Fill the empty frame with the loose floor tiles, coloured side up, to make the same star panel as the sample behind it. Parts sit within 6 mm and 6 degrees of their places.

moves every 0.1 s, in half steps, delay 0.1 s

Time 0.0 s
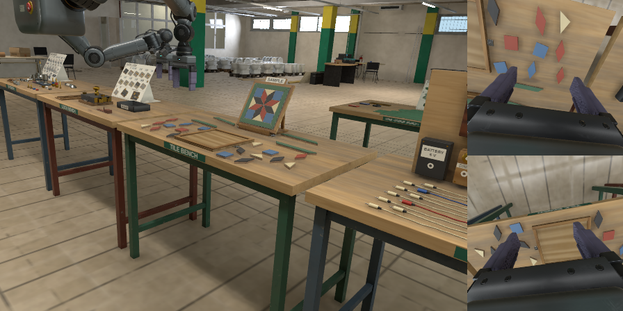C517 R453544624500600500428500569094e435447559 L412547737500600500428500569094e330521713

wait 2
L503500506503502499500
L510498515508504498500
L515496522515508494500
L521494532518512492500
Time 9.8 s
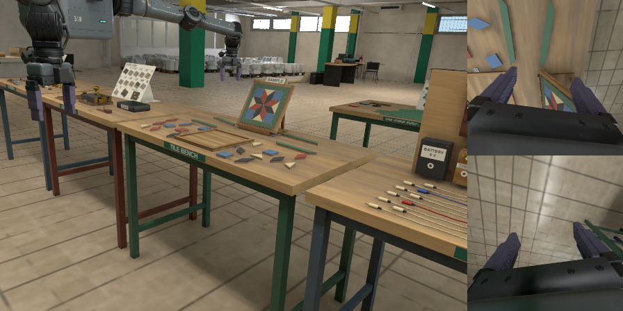C517 R391548476500600500533500594094e325450466 L498550775500600500584500553094e446472718

R500550500e503540499 L500550500e500546500
R500548500e503540499 L500550500e500544500
R500542500e503536499 L500542500e500540500
R500538500e500536500 L500536500e500536500
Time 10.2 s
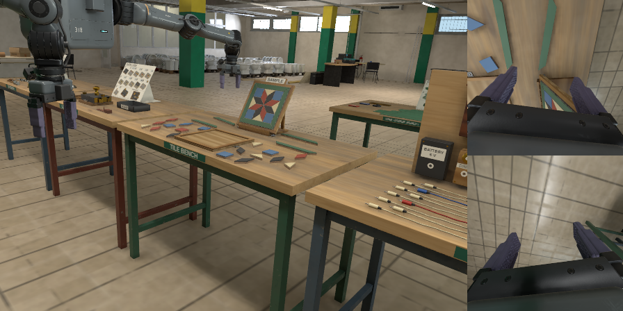C517 R391558476500600500533500594094e325459466 L498560775500600500584500554094e446481718

R500534500e500536500 L500534500e500534500
R500534500e500534500 L500534500e499534502
R500538500e500540500 L500540500e500540500
R500538500e500540500 L500540500e500540500
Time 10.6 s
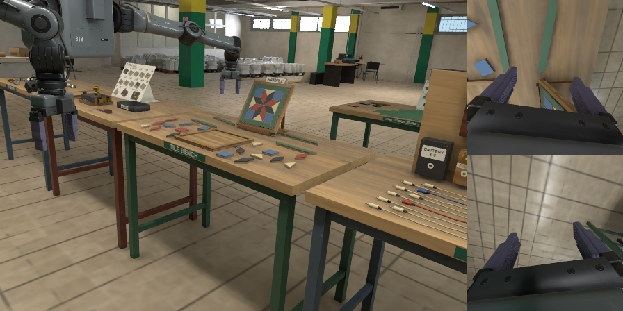C517 R391566476500600500533500594094e325466466 L498568775500600500584500554094e446489718

R500538500e500540500 L500536500e500538500
R500538500e500540500 L500538500e500538500
R500536500e500538500 L502536501e500536500
R500538500e500536500 L500538500e500536500
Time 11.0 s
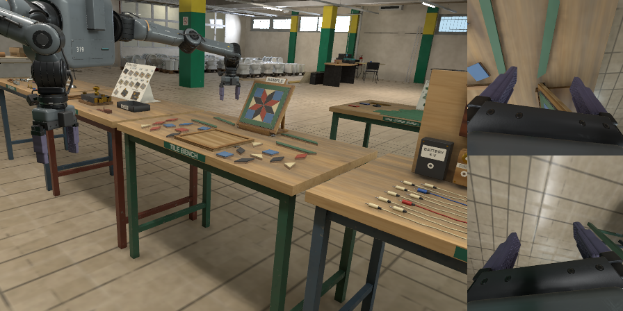C517 R391575477500600500533500594094e325475466 L498577775500600500584500554094e446498718

R500534500e500536500 L500534500e500536500
R500534500e500536500 L500534500e500536500
R500538500e500538500 L500538500e500538500
R500540500e500538500 L500538500e500538500
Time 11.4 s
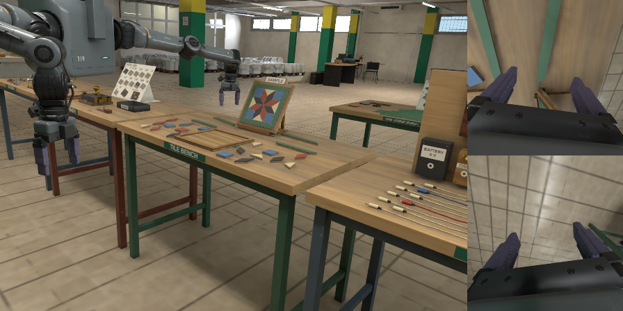C517 R391584477500600500533500594094e325486466 L498586775500600500584500554094e446508718

R500538500e500538500 L500536500e500538500
R500540500e500540500 L500540500e500540500
R500538500e500540500 L500540500e500540500
R500536500e500540500 L500538500e500538500
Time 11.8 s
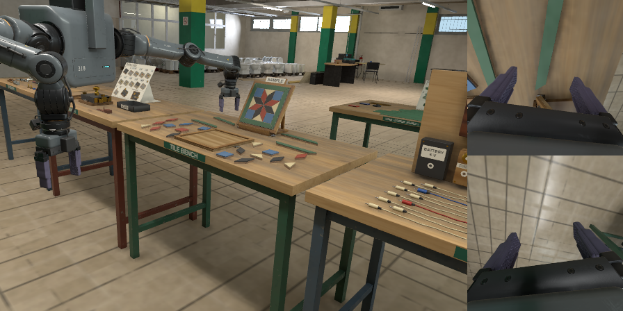C517 R391592477500600500533500594094e325492466 L498594775500600500584500553094e446515718

R500536500e498538499 L500534500e500536500
R500532500e497538501 L500530500e500534500
R500520500e495534502 L500522500e503528499
R500510500e497520501 L500510500
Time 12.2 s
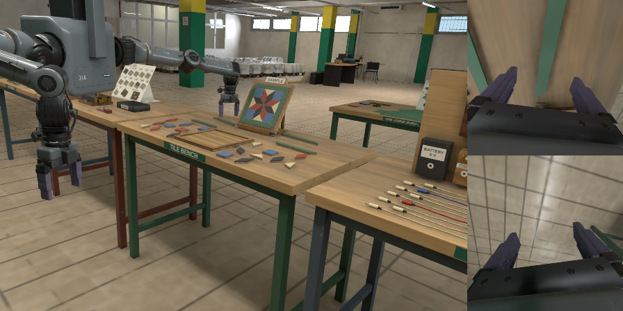C517 R391599476500600500533500594094e325501466 L498601775500600500585500553094e446523718

hold
hold
hold
hold
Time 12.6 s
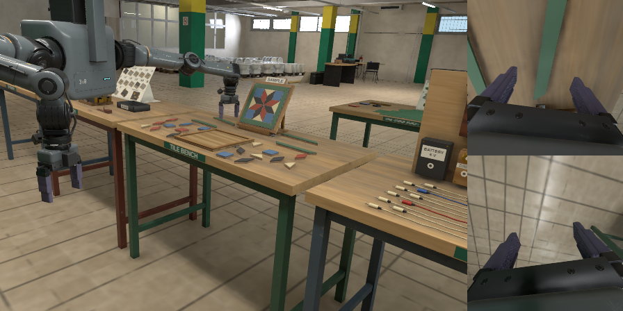C517 R391601476500600500533500594094e324503466 L498602775500600500584500554094e446525718

L496504503500500500460
L482512511500500500460e487494518
L470520520500498500460e475488532
L478516515e479490525
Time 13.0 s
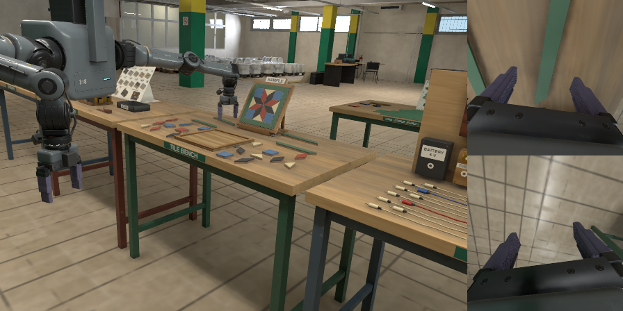C517 R391601476500600500533500594094e324503466 L496604776500600500584500554094e445524719

Le492496509
L502500497500500500461
hold
L499500502
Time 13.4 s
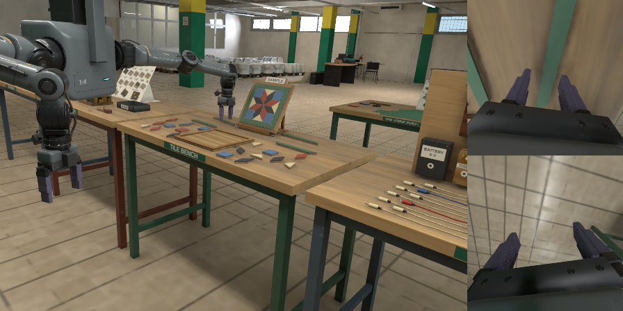C517 R391601476500600500533500594094e324504466 L494606777500600500584500554043e442523722

hold
hold
hold
L506506506
